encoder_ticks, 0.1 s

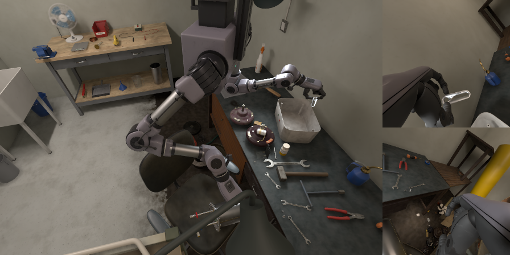R joints -51 35 131 -11 -55 63, 245 -394 977, 0 0 -100, 90 -44 0, 25, tips 15 18 109, 23 74 110, 5 43 74, -11 40 66, -27 38 60. L joints -6 6 123 1 -52 0, 508 300 1093, 47 8 -88, -88 5 -47, 9, tips 15 -28 108, 22 -60 110, 5 -45 63, -12 -43 56, -28 -40 51. Torso joints 619. Base. Camera 275 -766 1818, -33 60 -73, 90 43 -6
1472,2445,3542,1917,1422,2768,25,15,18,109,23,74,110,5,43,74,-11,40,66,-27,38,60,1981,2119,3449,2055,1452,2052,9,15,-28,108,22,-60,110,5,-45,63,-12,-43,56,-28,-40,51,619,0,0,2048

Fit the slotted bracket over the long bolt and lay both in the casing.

1467,2451,3542,1915,1426,2777,25,16,18,109,24,74,110,5,43,74,-11,41,66,-27,38,60,1980,2114,3450,2050,1452,2049,0,17,-37,105,21,-51,105,5,-45,63,-12,-43,56,-27,-39,51,619,6,42,2132
